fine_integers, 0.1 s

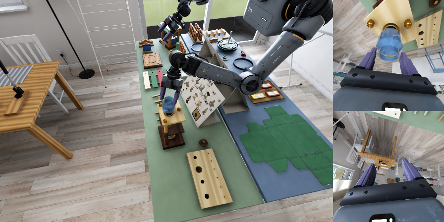R 567 -271 467, 71 -3 -71, -25 92 -29, 74. L 630 270 385, 28 33 -90, -76 65 0, 66. Base. Camera 718 808 974, -9 -62 -78, -98 18 -3
56716,-27056,46697,-4533,23227,-2290,7355,62980,27047,38514,-11411,24761,2578,6558,0,0,0

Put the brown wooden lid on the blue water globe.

56704,-27061,46682,-4533,23225,-2290,7355,62980,27048,39215,-11419,24775,2567,6558,3,0,0
